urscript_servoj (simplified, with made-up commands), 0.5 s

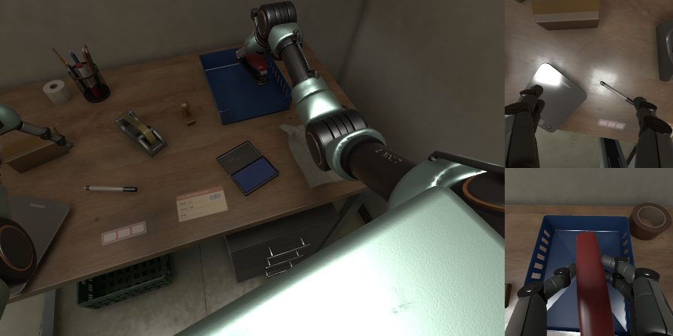R joints 47 15 60 13 -68 87, 775 -380 140, 62 -5 -78, -8 -100 0, 30, tips 0 -24 145, 12 25 146, -12 22 146. L joints 56 0 58 0 -114 90, 657 238 160, 0 0 -100, 0 -100 0, 126, tips 0 75 145, 12 -74 147, -12 -74 147. Torso joints 779. Camera 119 -33 647, 48 -26 -84, -47 -88 0
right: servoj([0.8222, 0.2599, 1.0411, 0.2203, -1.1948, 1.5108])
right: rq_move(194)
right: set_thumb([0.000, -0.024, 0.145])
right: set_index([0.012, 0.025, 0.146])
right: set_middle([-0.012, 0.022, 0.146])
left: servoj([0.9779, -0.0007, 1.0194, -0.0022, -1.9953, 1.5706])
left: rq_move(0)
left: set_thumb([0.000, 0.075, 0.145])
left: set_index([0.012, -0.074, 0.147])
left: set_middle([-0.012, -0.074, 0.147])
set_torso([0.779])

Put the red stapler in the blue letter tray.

right: servoj([0.8030, 0.2044, 0.8487, 0.1824, -0.9789, 1.5018])
right: rq_move(224)
right: set_thumb([0.000, -0.003, 0.137])
right: set_index([0.012, 0.006, 0.140])
right: set_middle([-0.012, 0.008, 0.142])
left: servoj([0.9762, 0.0005, 1.0228, -0.0002, -1.9968, 1.5704])
